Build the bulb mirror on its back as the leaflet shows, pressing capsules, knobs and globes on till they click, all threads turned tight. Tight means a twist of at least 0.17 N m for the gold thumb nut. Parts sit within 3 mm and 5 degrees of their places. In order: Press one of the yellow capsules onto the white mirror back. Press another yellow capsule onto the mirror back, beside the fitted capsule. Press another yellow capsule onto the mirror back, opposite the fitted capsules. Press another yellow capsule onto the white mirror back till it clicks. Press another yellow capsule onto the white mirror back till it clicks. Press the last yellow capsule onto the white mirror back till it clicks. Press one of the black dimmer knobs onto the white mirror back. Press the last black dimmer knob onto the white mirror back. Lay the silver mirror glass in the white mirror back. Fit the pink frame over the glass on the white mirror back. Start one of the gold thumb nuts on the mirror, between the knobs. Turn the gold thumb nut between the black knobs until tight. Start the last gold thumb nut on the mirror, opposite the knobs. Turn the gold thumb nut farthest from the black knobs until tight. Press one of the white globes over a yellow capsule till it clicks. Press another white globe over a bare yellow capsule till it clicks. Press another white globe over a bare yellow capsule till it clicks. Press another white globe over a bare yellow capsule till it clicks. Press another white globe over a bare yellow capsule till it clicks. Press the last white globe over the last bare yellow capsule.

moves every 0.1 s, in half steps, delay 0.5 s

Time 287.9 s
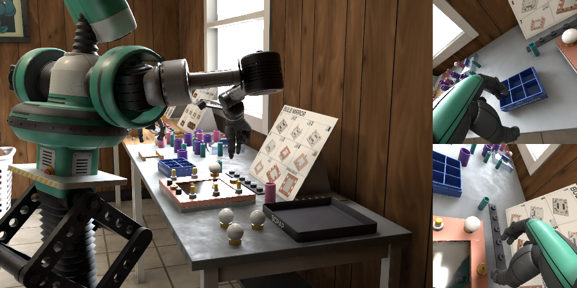C511 R513580636500600501523499597055t515512625i524582625m506582625r490540566l478539560e527510532 L432576688500600500418500443060t515491624i524415625m506416625r490460566l478461560e329518660

L488502506e497500497
Le500502500
hold
hold
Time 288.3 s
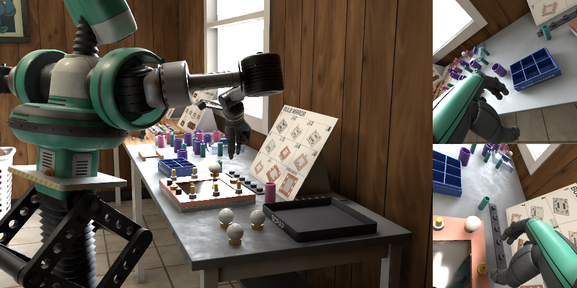C511 R513580636500600501524499597055t515512625i524582625m506582625r490540566l478539560e527511532 L416576696500600500419500441060t515491624i524415625m506416625r490460566l478461560e318519650

hold
B501502500
B503507500
B505512500
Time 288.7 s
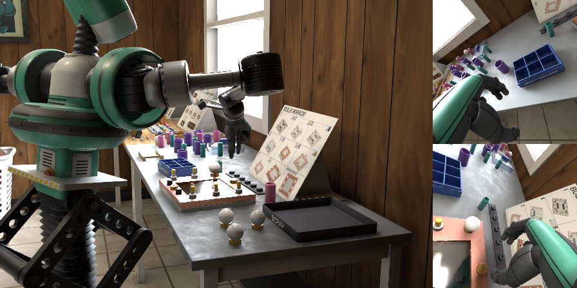C511 R513580636500600501524499597055t515512625i524582625m506582625r490540566l478539560e527511532 L415576697500600500420500440060t515491624i524415625m506416625r490460566l478461560e317519649

B507516500
B509521500
B512526500
B514530500
B515534500
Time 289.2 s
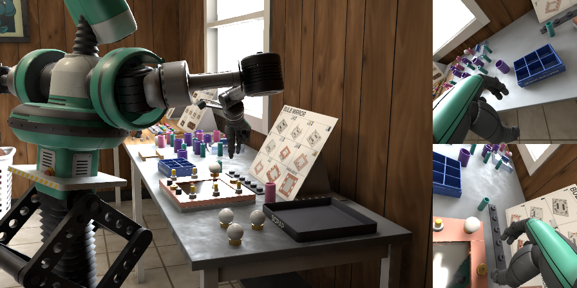C511 R513580637500600501524499597055t515512625i524582625m506582625r490540566l478539560e526511535 L414576698500600500420500440060t515491624i524415625m506416625r490460566l478461560e316519652

B517538500
B519542500
B520546500
B522550500
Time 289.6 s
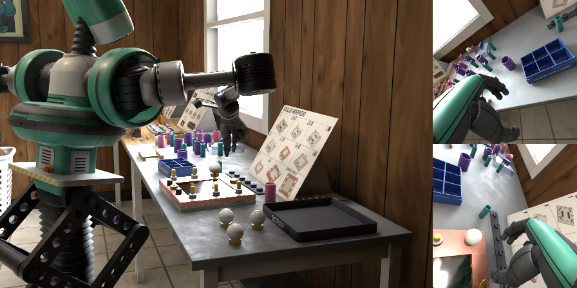C511 R508580648500600501524499597055t515512625i524582625m506582625r490540566l478539560e521511545 L410576708500600500420500440060t515491624i524415625m506416625r490460566l478461560e312519663

B524553500
L500500502 B525556500
B526559500
B527562500
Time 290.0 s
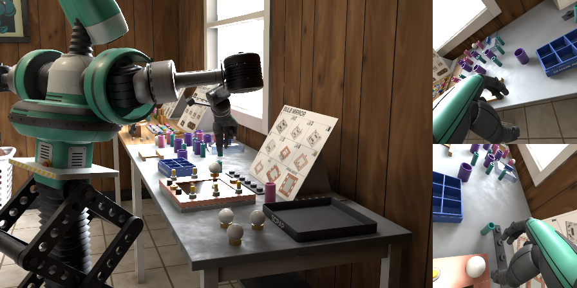C511 R501580665500600501524499597055t515512625i524582625m506582625r490540566l478539560e514511563 L402576725500600500420500440060t515491624i524415625m506416625r490460566l478461560e304519681

B528563500
B529565500
B529567499
B530568499
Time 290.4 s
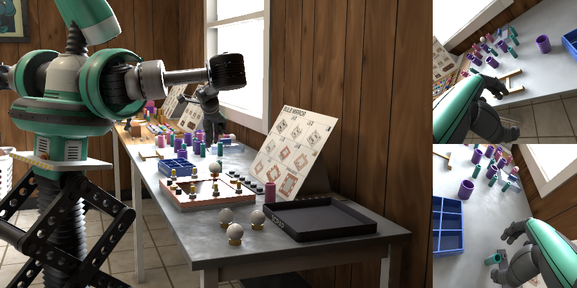C511 R491580688500600501523499597055t515512625i524582625m506582625r490540566l478539560e503511587 L393576749500600500420500440060t515491624i524415625m506416625r490460566l478461560e294519705

B531568500
B531569500
B530569500
B530569500
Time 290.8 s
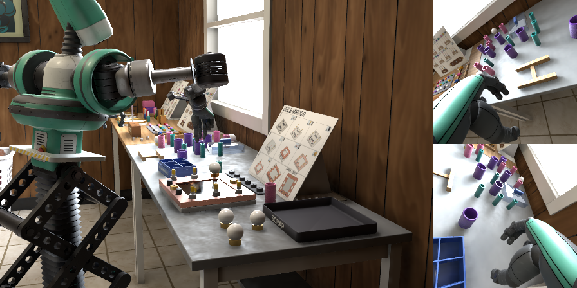C511 R478580720500600501524499597055t515512625i524582625m506582625r490540566l478539560e491511615 L379576780500600500420500440060t515491624i524415625m506416625r490460566l478461560e282519733

B530568500
B530567500
B530566500
B529565500
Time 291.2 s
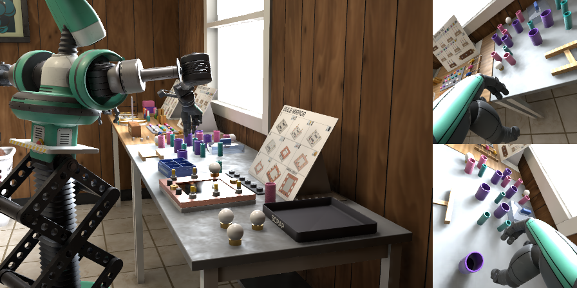C511 R467580746500600501524499597055t515512625i524582625m506582625r490540566l478539560e479511645 L368576807500600500420500440060t515491624i524415625m506416625r490460566l478461560e269519763

B528563500
B526560500
B525557499
B524555499
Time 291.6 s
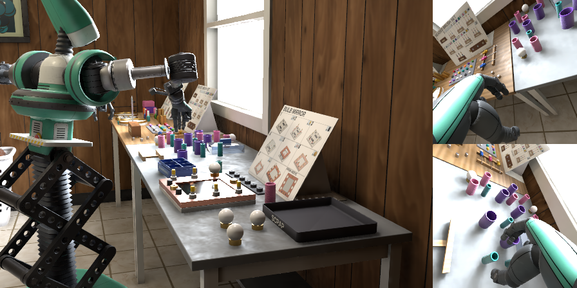C511 R454580775500600501524499597055t515512625i524582625m506582625r490540566l478539560e466511675 L356576836500600500420500440060t515491624i524415625m506416625r490460566l478461560e257519792

B524552500
B522549500
B520545500
B518541500
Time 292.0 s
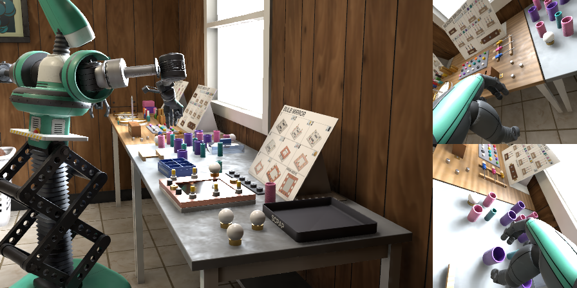C511 R443580802500600501524499597055t515512625i524582625m506582625r490540566l478539560e455511701 L344576863500600500420500440060t515491624i524415625m506416625r490460566l478461560e246519819

B516537500
B514533500
B513529500
B511524500
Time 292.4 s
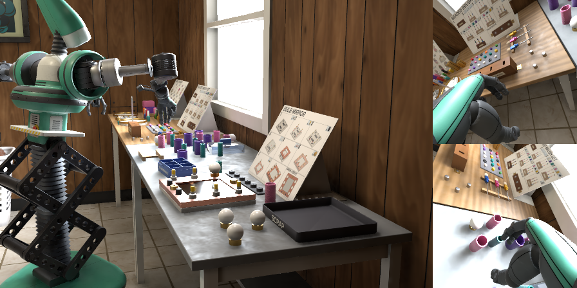C511 R433580827500600501524499597055t515512625i524582625m506582625r490540566l478539560e446511722 L334576888500600500420500441060t515491624i524415625m506416625r490460566l478461560e237519840

B509519500
B507514500
B504510500
B502505500
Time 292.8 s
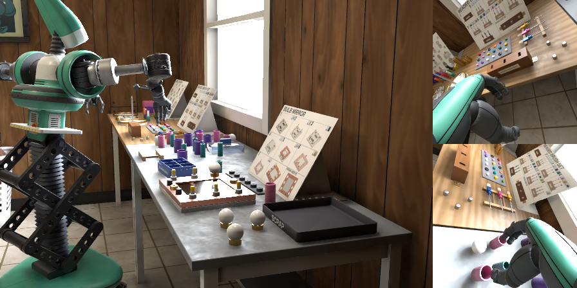C511 R427580840500600501524499597055t515512625i524582625m506582625r490540566l478539560e440511737 L328576901500600500420500440060t515491624i524415625m506416625r490460566l478461560e231519855

hold
hold
hold
hold
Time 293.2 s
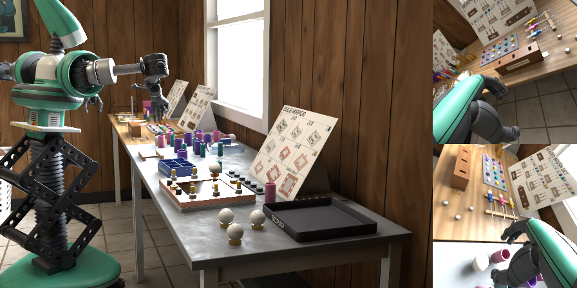C511 R424580848500600501524499597055t515512625i524582625m506582625r490540566l478539560e437511744 L326576909500600500420500441060t515491624i524415625m506416625r490460566l478461560e228519862

hold
R501514496
R502530492
R502548492
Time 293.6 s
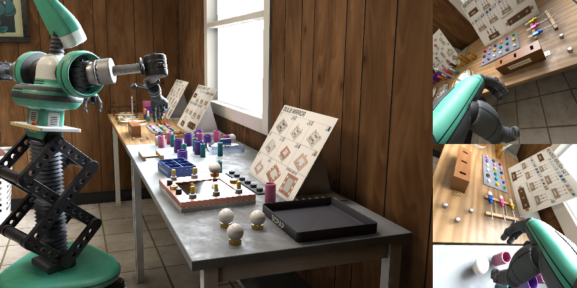C511 R424580848500600501524499597055t515512625i524582625m506582625r490540566l478539560e437511744 L325576909500600500420500440060t515491624i524415625m506416625r490460566l478461560e228519862

R501558494498500500500
R500554498
R500540500
R500520500
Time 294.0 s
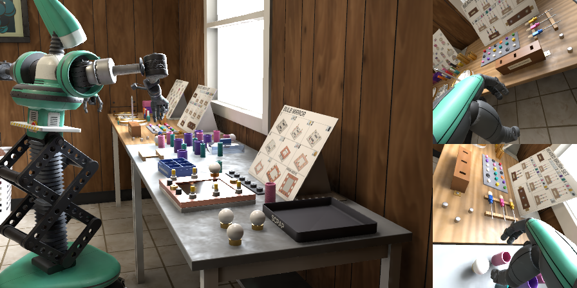C511 R424582848500600501524499597055t515512625i524582625m506582625r490540566l478539560e437512744 L325576909500600500420500440060t515491624i524415625m506416625r490460566l478461560e228519862

hold
hold
hold
hold
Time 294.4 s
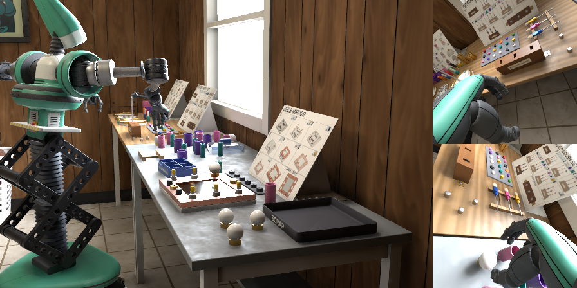C511 R424593847500600500524500597055t515512625i524582625m506582625r490540566l478539560e437517745 L325576909500600500420500440060t515491624i524415625m506416625r490460566l478461560e228519862

R500522498500502500500t500505500i500495500m500495500
R501544496e499514512
R500550498t500505500i500495500m500495500
R500540500t500504500i500495500m500495500
R500524500t500504500i500495500m500495500
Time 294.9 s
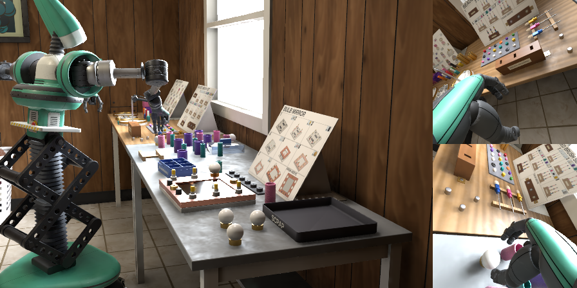C511 R424595847500600500524500597055t515512625i524582625m506582625r490540566l478539560e437517745 L325576909500600500420500440060t515491624i524415625m506416625r490460566l478461560e228519862

Rt500504500i500495500m500495500
Rt500505500i500496500m500495500
Rt500505500i500495500m500495500
Rt500500499i500501500m500495500
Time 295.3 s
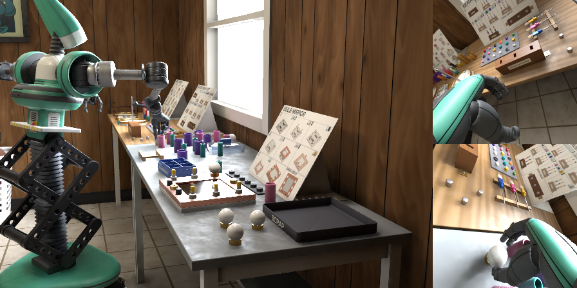C511 R424604846500600500524500597043t515517625i524576625m506576625r490540566l478539560e437521747 L325576909500600500420500440060t515491624i524415625m506416625r490460566l478461560e228519862

Rt501507498i500498499m500498499
Rt502518496i499492498m500494498r500500498l501500498
Rt502527493i499488497m500490496r500500497
R500496500i498488497m500489496r500500497l501500497 L497500503t500497500i500503500m501502500
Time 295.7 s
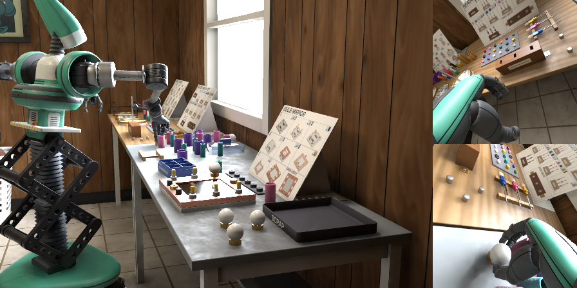C511 R424605846500600500524500597035t515520625i524571626m506570625r490540566l478539560e437522748 L325576909500600500420500440060t515491624i524415625m506416625r490460566l478461560e228519862

R500488500t502525493i498486497m500488495r500500497l501500497 L490504524500498500500t500493500i499504500m500503500
R500472498r500500497 L478508550500494500500t500498500i500502500m500502500
R505448489500504500500t503526493r500500497l500500498 L468512575500490500500
R509424479498508500500t503527492m499488496r500500497l500500498 L464514586500488498500
